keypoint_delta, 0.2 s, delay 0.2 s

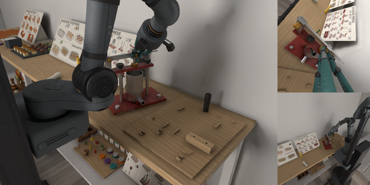R -8 305 905, -33 71 62, -33 -71 63, 22. Base. Camera 546, 0 47 88, 100 0 0

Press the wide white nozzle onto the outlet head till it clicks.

R503493493504507494497492508 B500500500
